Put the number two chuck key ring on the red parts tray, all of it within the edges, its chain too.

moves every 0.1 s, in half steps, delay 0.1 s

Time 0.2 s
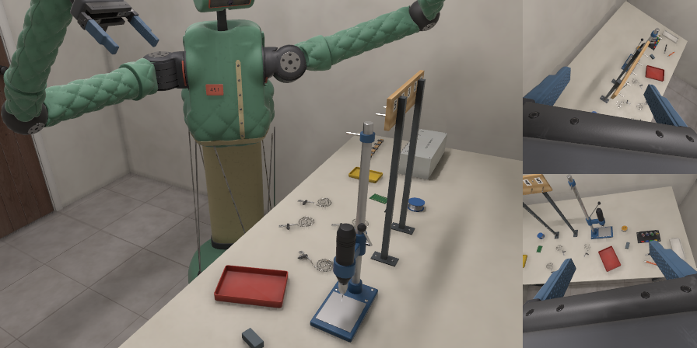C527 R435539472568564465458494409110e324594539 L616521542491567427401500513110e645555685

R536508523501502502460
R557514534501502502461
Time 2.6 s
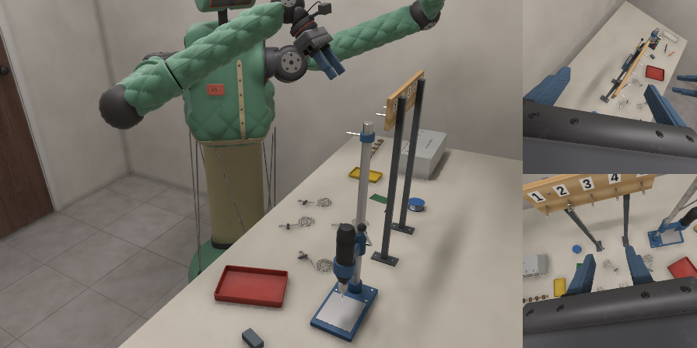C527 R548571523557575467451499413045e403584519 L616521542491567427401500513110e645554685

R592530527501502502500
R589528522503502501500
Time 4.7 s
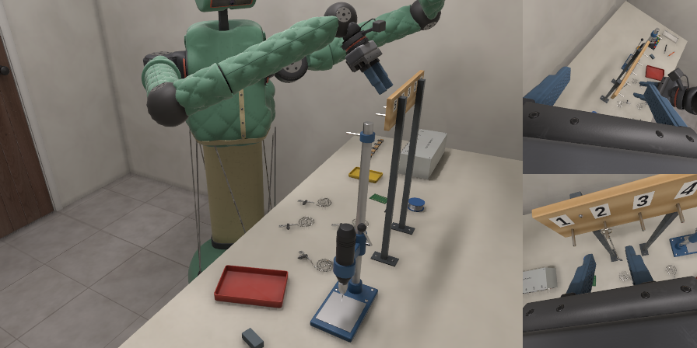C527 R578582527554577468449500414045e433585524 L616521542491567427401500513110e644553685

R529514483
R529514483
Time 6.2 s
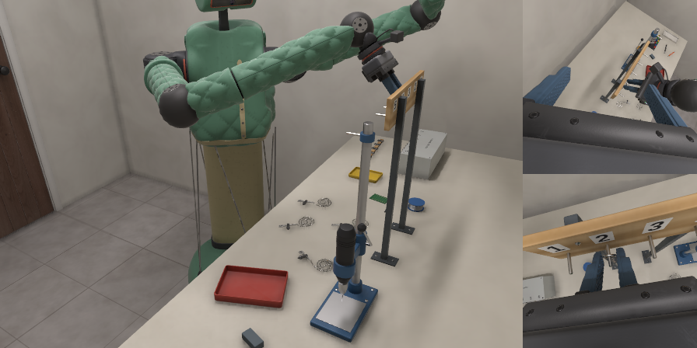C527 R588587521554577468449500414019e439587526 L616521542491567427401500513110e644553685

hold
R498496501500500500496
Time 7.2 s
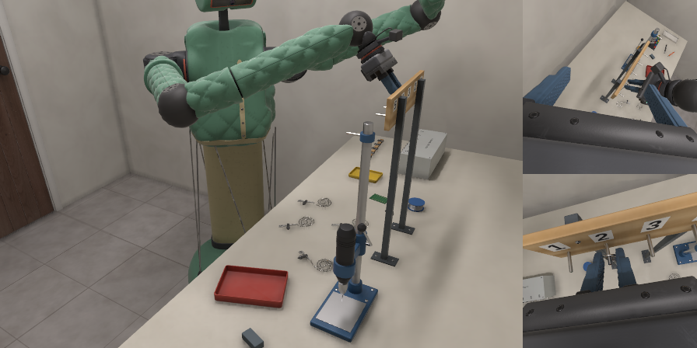C527 R587587522554577468449500414018e439587526 L616521542491567427401500513110e644553685

R476494514
R469496514
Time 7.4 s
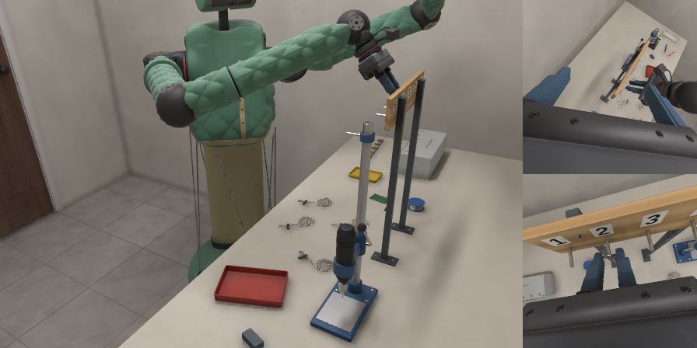C527 R585586523554577468449500414018e438587526 L616521542491567427401500513110e644553685

R462498511
R457496506
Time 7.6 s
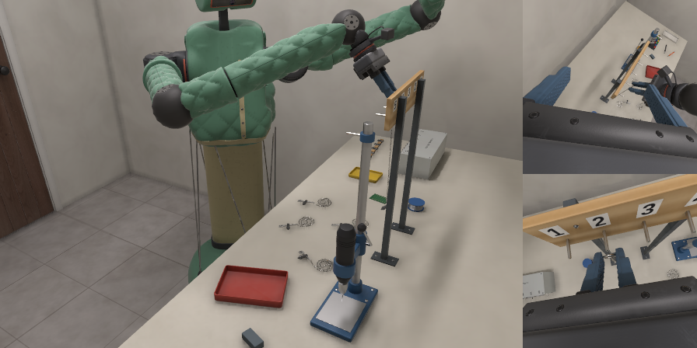C527 R582586524554577467449500414018e435587525 L616521542491567427401500513110e644553685

R452496501500502500500
R445496493
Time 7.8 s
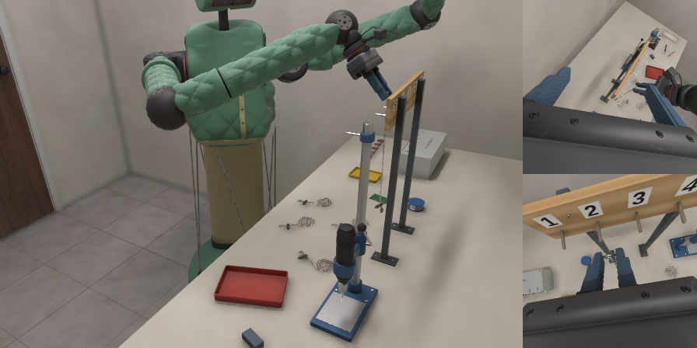C527 R577586524554577467449500414018e431587524 L616521542491567427401500513110e644553685

R438496485501502502500
R431496478
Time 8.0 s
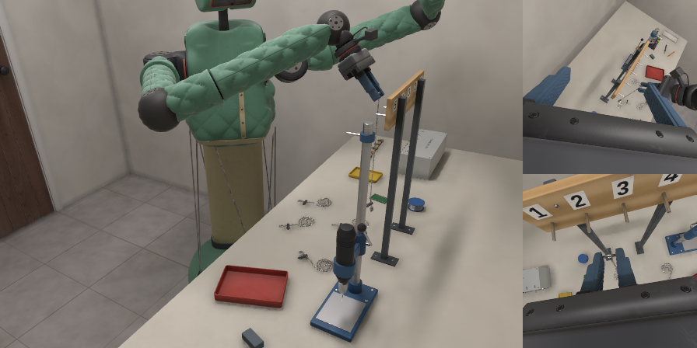C527 R571586523554577467448500415018e426588523 L616521542491567427401500513110e644553685

R426496469502504499500
R424496461502504499500e441524490
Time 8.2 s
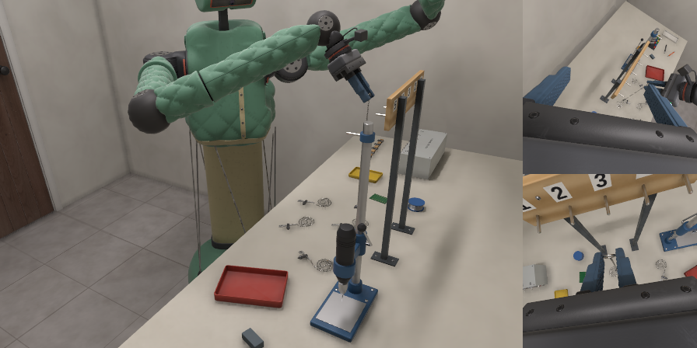C527 R564586520553578467447500415018e420589521 L616521542491567427401500513110e644553685

R425496451501504502500e445522493
R424496442
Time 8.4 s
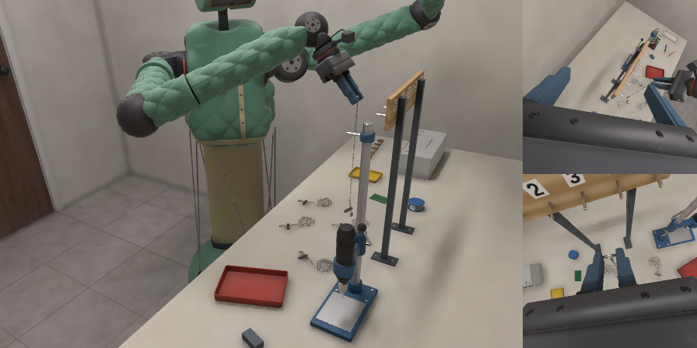C527 R556586515553578466446501416018e412591520 L616521542491567427401500513110e644553685

R425496435500504500500
R422496425500506500500
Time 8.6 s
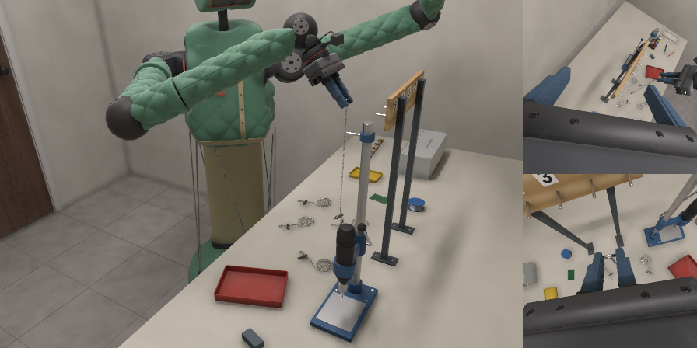C527 R548586509552578466445500416018e405592519 L616521542491567427401500513110e644554685

R421496424500506500500
R421496424501506502500
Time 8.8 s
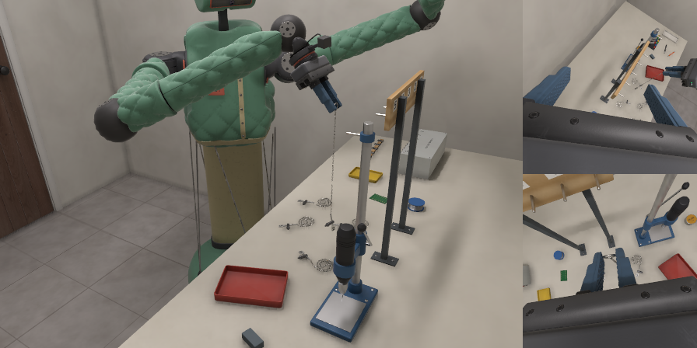C527 R540586500552578465443500418018e398593519 L616521542491567427401500513110e644554685

R423496427
R423494427498504501500
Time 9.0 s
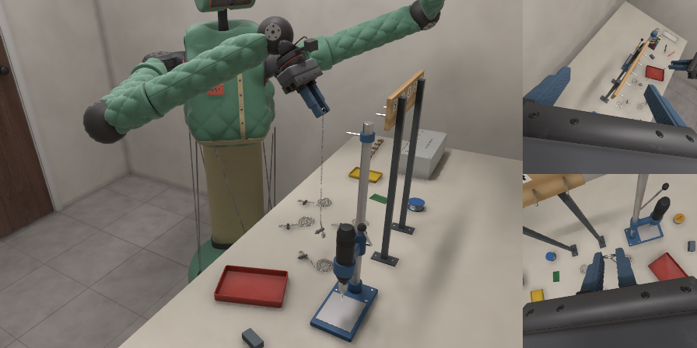C527 R531586492550579464442501419018e390594519 L616521542491567427401500513110e645554685

R424494429498506501500
R423496427500506500500
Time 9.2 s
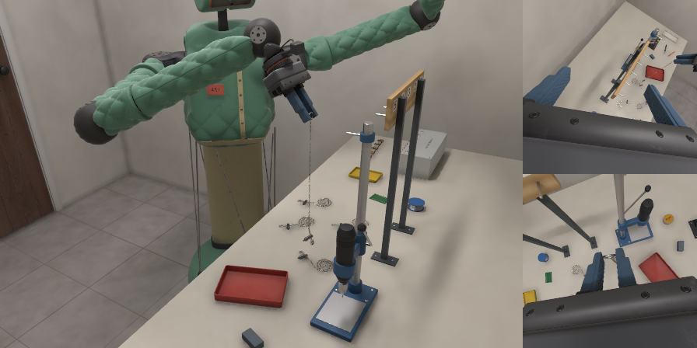C527 R523586484550578463440500420018e384595519 L616521542491567427401500513110e645554685

R428496433500504500500
R437496440500504500500
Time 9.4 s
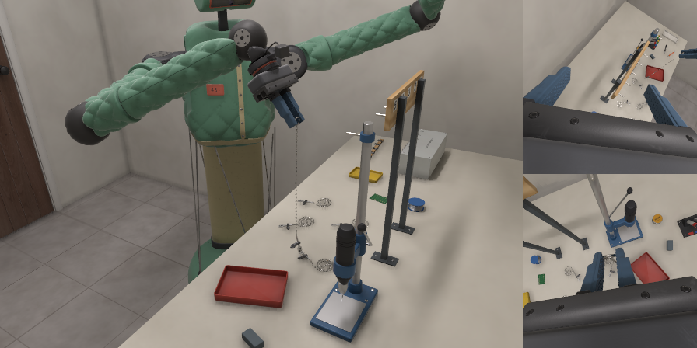C527 R515586475549579463439500421018e378595520 L616521542491567427401500513110e645554685

R444496447500504500500
R448496451500504500500
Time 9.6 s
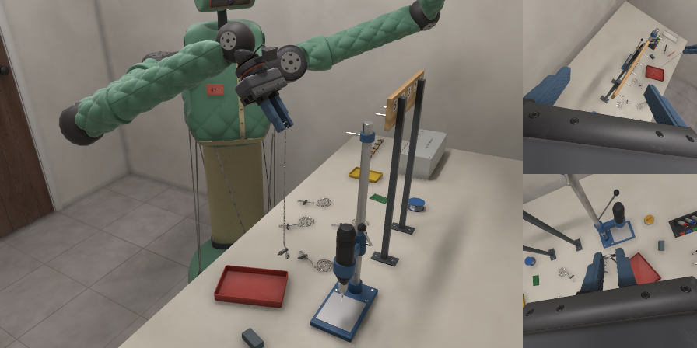C527 R509586469548579462438500422018e373596521 L616521542491567427401500513110e645554685

R456496461
R463496468500502500500
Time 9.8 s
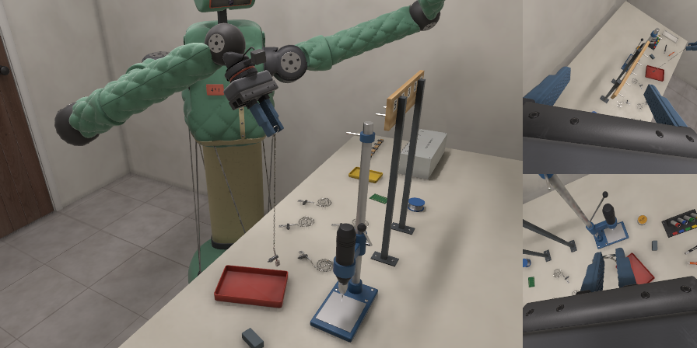C527 R504585464548579462437501422018e370596521 L616521542491567427401500513110e645554685

R468496473
R476496479498502501500
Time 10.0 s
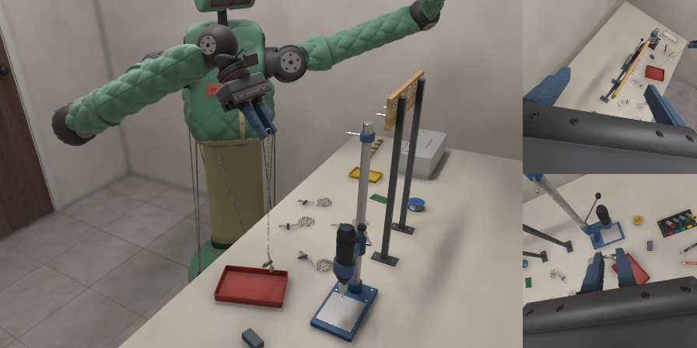C527 R500585460548579461436501423018e368596522 L616521542491567427401500513110e645554685

R483496487
R489496493500502500500
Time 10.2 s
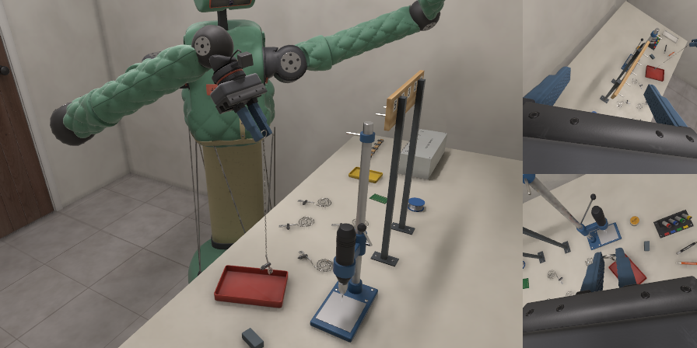C527 R498585458547579461436500423018e366596522 L616521542491567427401500513110e645554685

hold
hold
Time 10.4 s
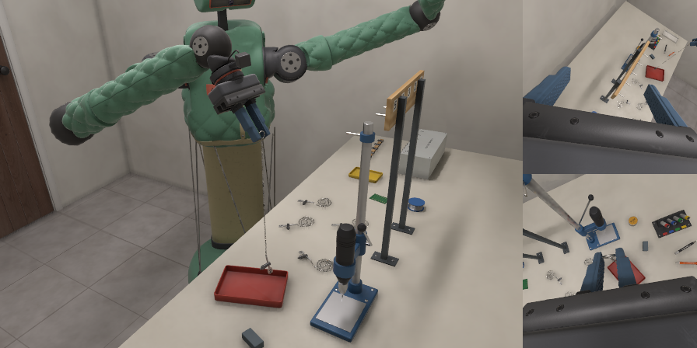C527 R498585457547579461436500424018e366596522 L616521542491567427401500513110e645554685

R497496502
hold
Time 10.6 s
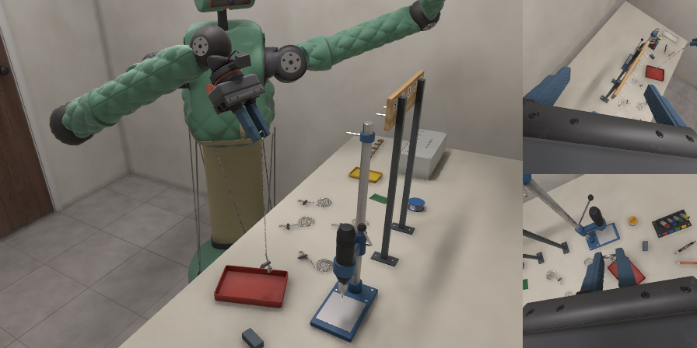C527 R498585457547579461436500424018e366596522 L616521542491567427401500513110e645554685

hold
hold
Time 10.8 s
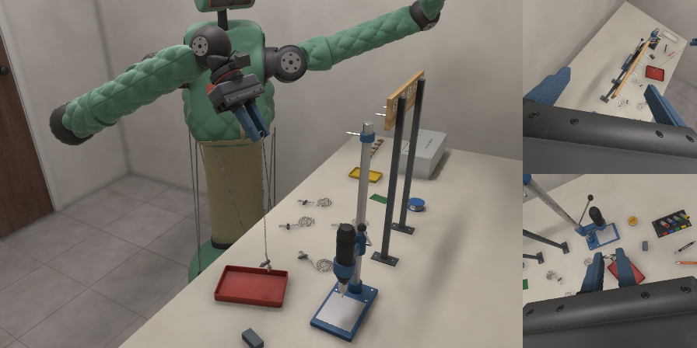C527 R497585457547579461436500424018e366596522 L616521542491567427401500513110e645554685

hold
hold
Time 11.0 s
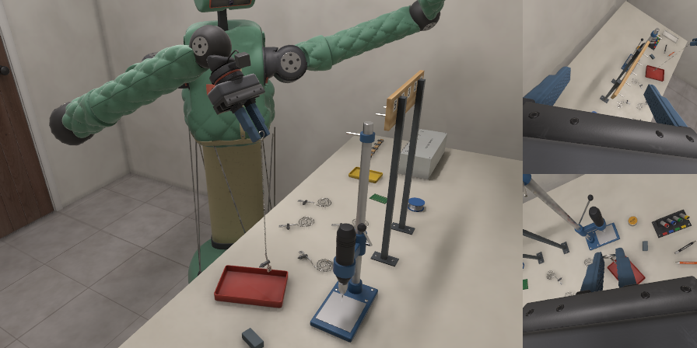C527 R497585457547579461436500424018e366596522 L616521542491567427401500513110e645554685

hold
hold
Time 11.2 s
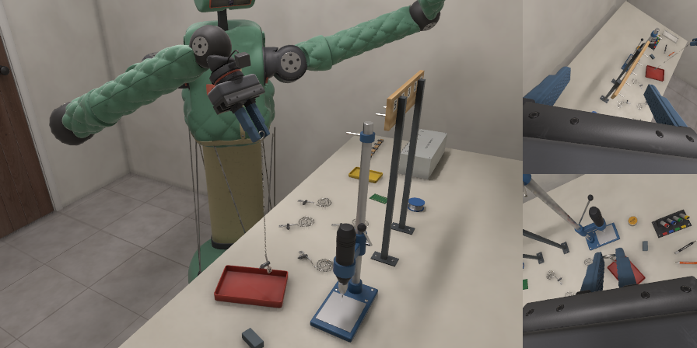C527 R497585457547579461436500424018e366596522 L616521542491567427401500513110e645554685

hold
hold
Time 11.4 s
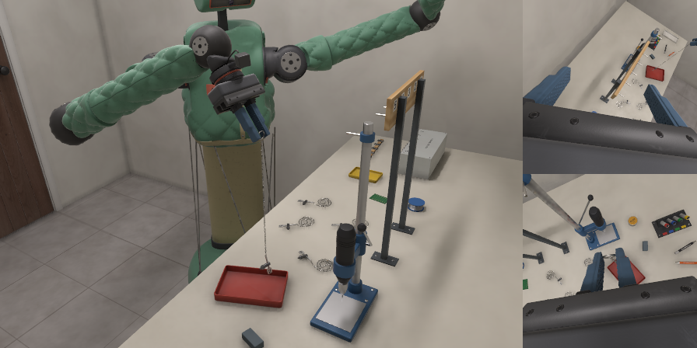C527 R498585457547579461436500424018e366596522 L616521542491567427401500513110e645554685

hold
hold
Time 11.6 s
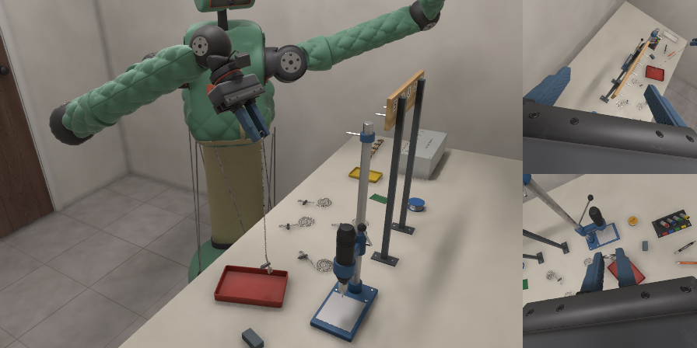C527 R498585457547579461436500424018e366596522 L616521542491567427401500513110e645554685

hold
hold
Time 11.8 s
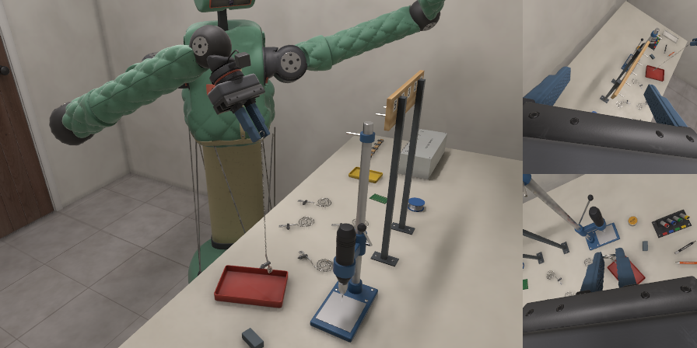C527 R498585457547579461436500424018e366596522 L616521542491567427401500513110e645554685

hold
hold
R498508504
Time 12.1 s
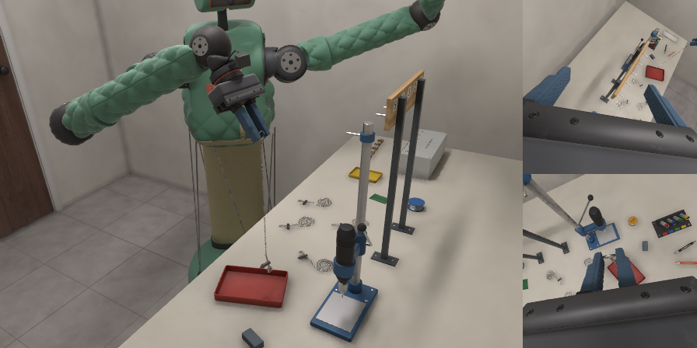C527 R498585457547579461436500424018e366596522 L616521542491567427401500513110e645554685

R498524504
R497540502
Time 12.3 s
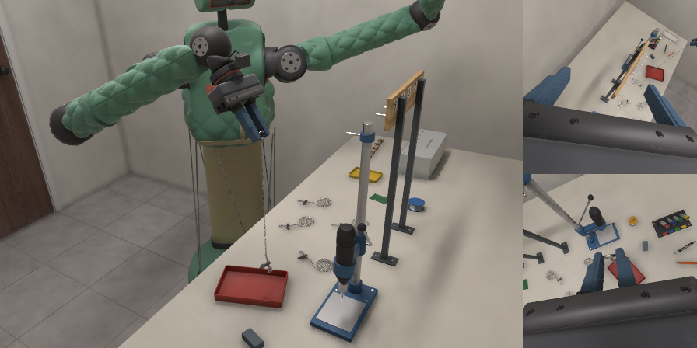C527 R498586457547579461436500424018e366597522 L616521542491567427401500513110e645554685

R494548501
R481544504
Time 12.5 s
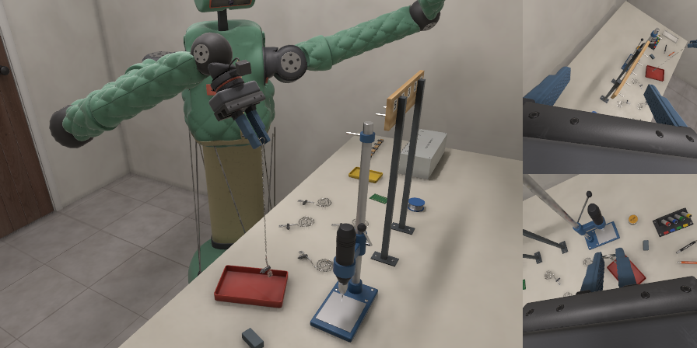C527 R498591457547579461435500424018e365599523 L616521542491567427401500513110e645554685

R467534508
R459524510
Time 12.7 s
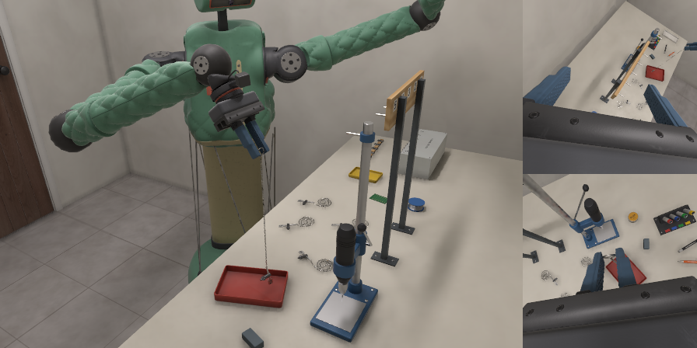C527 R496596457547579460435500424018e363602523 L616521542491567427401500513110e645554685

R453518511
R453516511
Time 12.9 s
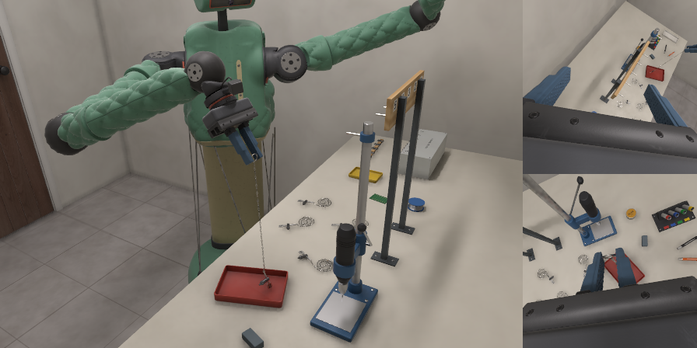C527 R492599458547579460435500424018e358605525 L616521542491567427401500513110e645554685

R452516509
R454516508
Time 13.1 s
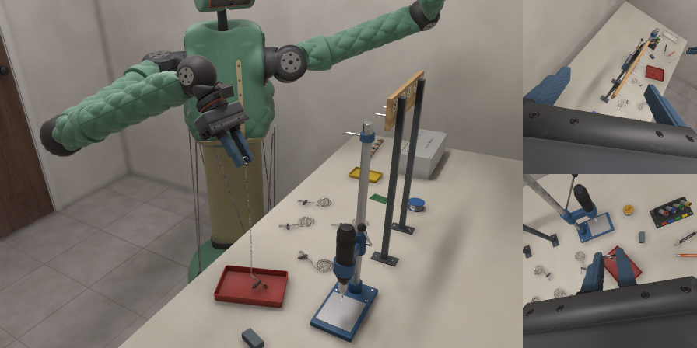C527 R487601459547579460435500424018e354607526 L616521542491567427401500513110e645554685

R457520509
R469530507
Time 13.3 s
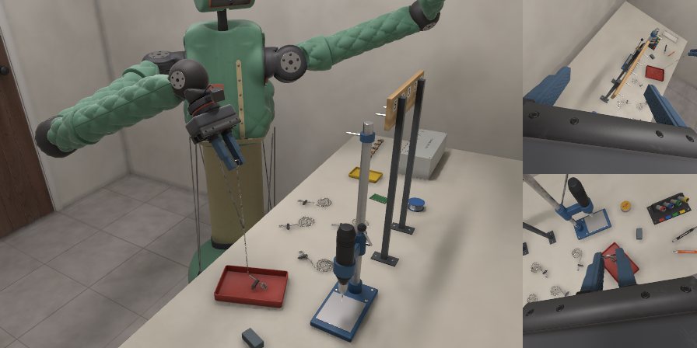C527 R482603460547579460435500424018e349608528 L616521542491567427401500513110e645554685

R484540505500498500500
R495548503
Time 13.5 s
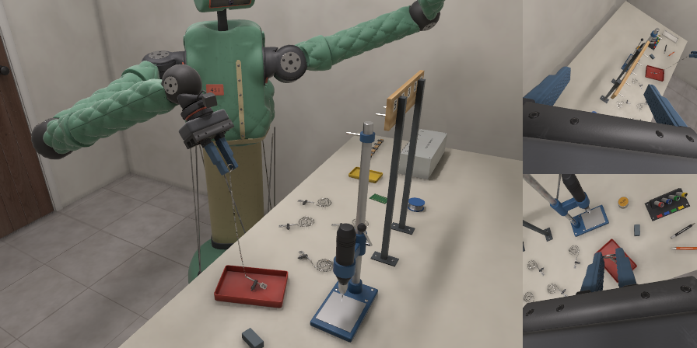C527 R479607460547579460435500424018e346610530 L616521542491567427401500513110e645554685

R498556501
R505568501
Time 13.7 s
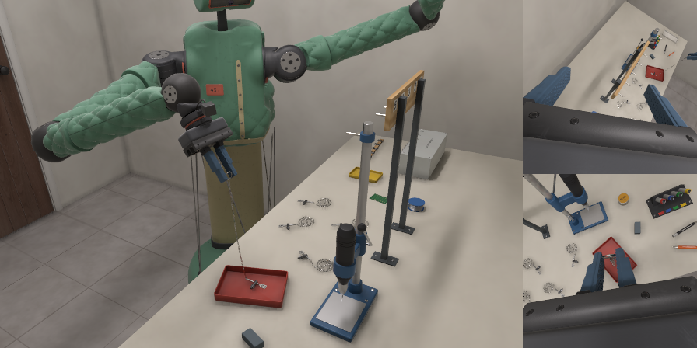C527 R478612460547579461436500423018e345613530 L616521542491567427401500513110e645554685

R512578500
R518588499
